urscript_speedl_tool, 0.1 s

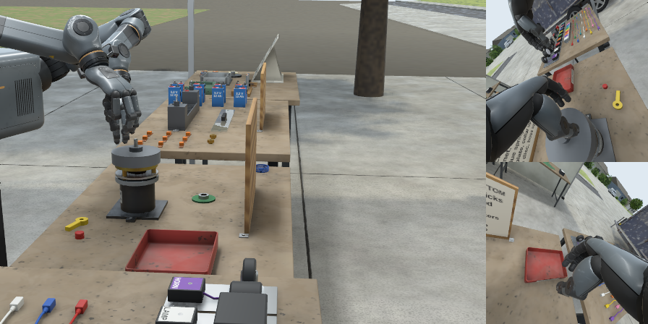R -267 299 1360, 1 100 0, 77 0 -64, 33, tips 17 22 123, 26 71 125, 6 72 125, -13 41 67. L -319 372 1584, 0 100 0, -36 1 93, 48, tips 17 -15 124, 26 -79 124, 6 -79 125, -13 -40 67. Base. Camera 591, 0 27 96, 100 -1 0

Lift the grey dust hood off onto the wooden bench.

speedl(in_tool([0.000, 0.000, 0.000, 0.00, 0.00, 0.00]), a=5) # right
rq_move(168) # right
set_thumb([0.000, 0.000, 0.000]) # right
set_index([0.000, 0.000, 0.000]) # right
set_middle([0.000, 0.000, 0.000]) # right
set_ring([0.000, 0.000, 0.000]) # right
speedl(in_tool([-0.097, 0.036, -0.071, 0.03, 0.02, 0.67]), a=5) # left
rq_move(127) # left
set_thumb([0.000, 0.000, 0.000]) # left
set_index([0.000, 0.000, 0.000]) # left
set_middle([0.000, 0.000, 0.000]) # left
set_ring([0.000, 0.000, 0.000]) # left
set_base([0.000, 0.000, 0.00])
